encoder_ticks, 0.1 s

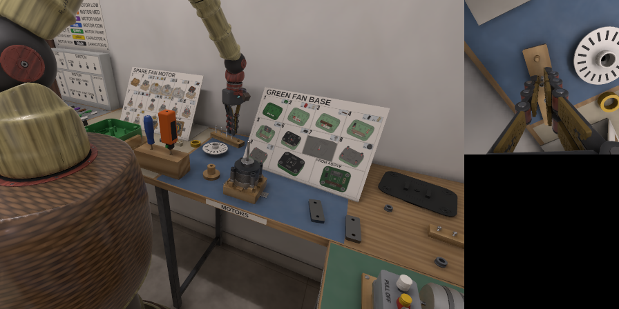R joints 15 40 30 68 0 42 -72, 689 -175 67, 0 0 -100, -84 55 0, 8. Torso joints 287. Base. Camera -242 -489 484, 83 28 -48, 33 -94 3
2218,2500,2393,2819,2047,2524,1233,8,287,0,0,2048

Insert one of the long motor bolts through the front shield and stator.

2219,2494,2391,2822,2048,2529,1232,5,287,0,0,2048
